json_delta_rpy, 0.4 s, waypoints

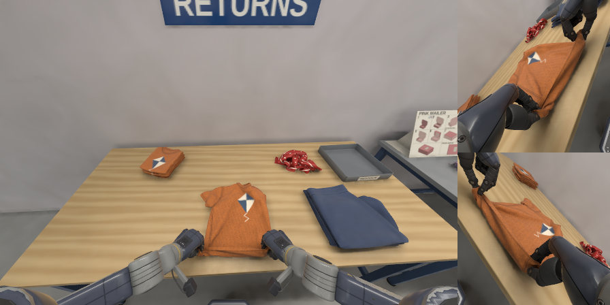R 316 -144 862, 8 4 -100, 90 42 9, 0, tips 14 39 124, 24 50 125, 7 51 125, -10 42 57, -22 41 52. L 316 115 863, 7 -5 -100, -86 50 -8, 0, tips 15 -43 124, 24 -52 126, 6 -49 125, -10 -42 57, -22 -41 51. Base. Head 0 40. Camera 117 0 1506, 76 0 -65, 0 -100 0

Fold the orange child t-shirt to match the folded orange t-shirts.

{"right": {"position": {"x": -0.1, "y": 0.0, "z": 0.1}, "grip": 0.44, "thumb": {"thumb_x": 1.2, "thumb_y": -21.4, "thumb_z": 0.5}, "index": {"index_x": -0.3, "index_y": 25.2, "index_z": -0.2}, "middle": {"middle_x": -1.1, "middle_y": 24.5, "middle_z": 0.0}, "ring": {"ring_x": 0.1, "ring_y": -1.1, "ring_z": 5.7}, "little": {"little_x": 0.7, "little_y": -1.3, "little_z": 5.3}}, "left": {"grip": 0.45, "thumb": {"thumb_x": 0.2, "thumb_y": 26.1, "thumb_z": 0.4}, "index": {"index_x": -0.2, "index_y": -22.9, "index_z": -0.6}, "middle": {"middle_x": 0.4, "middle_y": -26.7, "middle_z": -0.4}, "ring": {"ring_x": 0.0, "ring_y": 1.0, "ring_z": 6.4}, "little": {"little_x": 1.0, "little_y": 1.6, "little_z": 6.6}}, "base": {"forward": 0.0, "left": -0.1, "turn_left": 0.0}}
